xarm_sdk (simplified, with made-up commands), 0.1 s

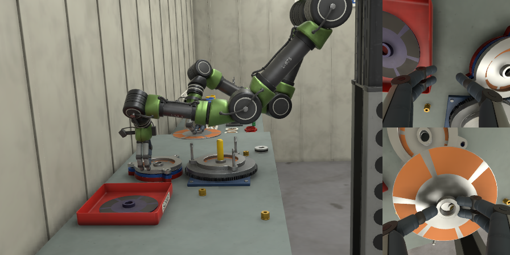R 524 4 158, -1 -5 -100, -26 -96 5, 30, tips 0 -22 127, 12 24 132, -12 25 131. L 680 178 94, 0 -4 -100, 0 -100 4, 36, tips 0 27 145, 12 -26 147, -12 -26 146. Base. Camera 301 1611 519, 15 -97 -20, -99 -14 -6
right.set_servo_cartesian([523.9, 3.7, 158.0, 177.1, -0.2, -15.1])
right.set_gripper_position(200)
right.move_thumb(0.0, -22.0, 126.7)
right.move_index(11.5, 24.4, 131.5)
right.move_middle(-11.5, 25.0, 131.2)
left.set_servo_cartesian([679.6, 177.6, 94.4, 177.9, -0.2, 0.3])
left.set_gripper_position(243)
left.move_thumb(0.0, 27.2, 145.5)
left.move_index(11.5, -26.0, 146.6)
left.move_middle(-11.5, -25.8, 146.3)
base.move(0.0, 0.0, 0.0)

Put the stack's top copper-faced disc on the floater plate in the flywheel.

right.set_servo_cartesian([458.6, 4.0, 158.4, 177.0, 0.2, -15.0])
right.set_gripper_position(100)
right.move_thumb(0.0, -3.7, 117.3)
right.move_index(11.5, 4.6, 119.5)
right.move_middle(-11.5, 4.2, 120.2)
left.set_servo_cartesian([679.6, 177.6, 94.5, 177.9, -0.2, 0.3])
left.set_gripper_position(247)
left.move_thumb(0.0, 28.0, 145.8)
left.move_index(11.5, -26.6, 146.6)
left.move_middle(-11.5, -25.9, 146.2)
base.move(0.1, 0.0, 0.0)
